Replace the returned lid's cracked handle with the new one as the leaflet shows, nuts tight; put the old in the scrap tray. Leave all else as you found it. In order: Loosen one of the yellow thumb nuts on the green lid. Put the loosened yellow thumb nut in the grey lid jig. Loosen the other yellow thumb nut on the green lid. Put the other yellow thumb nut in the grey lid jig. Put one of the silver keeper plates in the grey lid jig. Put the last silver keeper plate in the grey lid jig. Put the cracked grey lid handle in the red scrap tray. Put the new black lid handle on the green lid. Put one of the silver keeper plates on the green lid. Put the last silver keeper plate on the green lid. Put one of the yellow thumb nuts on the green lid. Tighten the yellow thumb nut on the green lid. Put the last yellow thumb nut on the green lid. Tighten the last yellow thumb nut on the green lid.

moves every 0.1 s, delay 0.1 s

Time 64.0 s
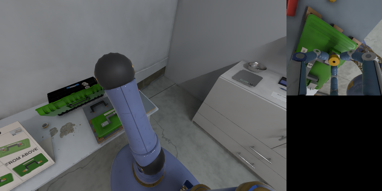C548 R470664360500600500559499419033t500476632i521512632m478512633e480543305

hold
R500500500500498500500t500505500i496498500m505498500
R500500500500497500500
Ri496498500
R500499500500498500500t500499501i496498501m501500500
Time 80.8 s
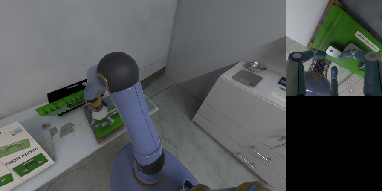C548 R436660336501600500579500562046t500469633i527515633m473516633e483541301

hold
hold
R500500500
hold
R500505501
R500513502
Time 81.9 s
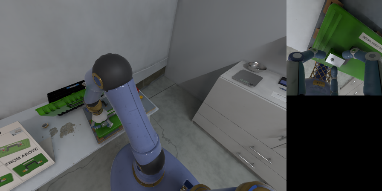C548 R435668336500600500581500559046t500469633i527515633m473516633e479544305

hold
hold
Rt500501500i497499500m502499500
Rt500504500i495497500m504498500
hold
Rt500503500i495497500m504497500
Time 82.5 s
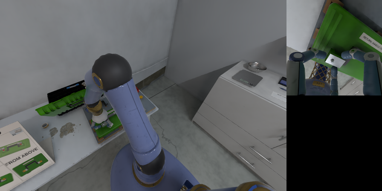C548 R435668336500600500581500559040t500471633i524514633m475514633e478544305

Rt500505500i495497500m504497500
Ri495497500m504497500
Rt500504500i498499500m502499500
Rt500499499i498499498m502499498
Rt500501498i495497496m505498497
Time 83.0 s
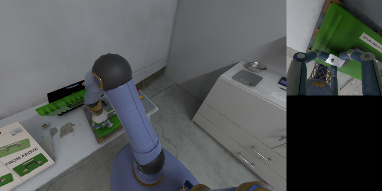C548 R435668336500600500581500559031t500476633i520511634m478512633e478544305

Rt500502498i493497496m507497496
R500499500m506498497
R500493500
R500486500
R500482499
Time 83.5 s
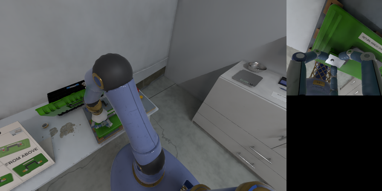C548 R435666336500600500581500559031t500476632i519510633m479511632e479543304

R500481500
R500488500
hold
R500500500
hold
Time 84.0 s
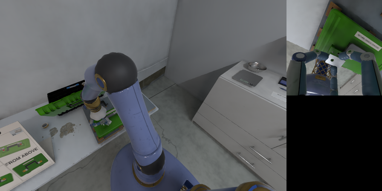C548 R435660336500600500581500559031t500476632i519510633m479511632e482541300

R502500501i494499497
R509500507
R519499514
R528498521
R535498527i493499497
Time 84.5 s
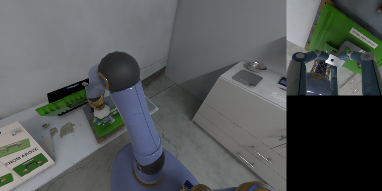C548 R440660340500600500581500559031t500476631i519510633m479511632e484541301

R542498532
R547498535m507498497
R550498537
R550498537501500499500
R550499537
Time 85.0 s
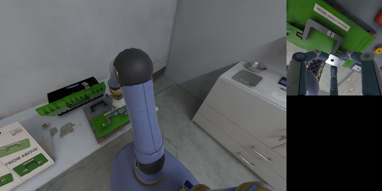C548 R465659357499600500581501559031t500476631i519510633m478511632e492540304

R550501537t500501500e516506519
R550503537
R549505537501500499500
R545510534
R539516529
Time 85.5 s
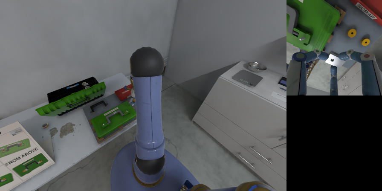C548 R491660377500600500581500559031t500476632i519510633m478511632e500544315

R526525520
R514531511501500499500
R505530504
R500525501
R499518499
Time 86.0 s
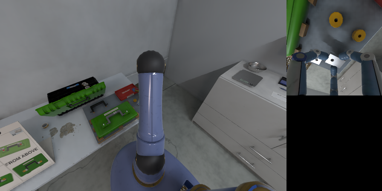C548 R502674384501600500581499559031t500476632i519510633m478511632e504552328

R499512499
hold
R500501500
hold
hold
R500500500500499500500i495499498m506499498
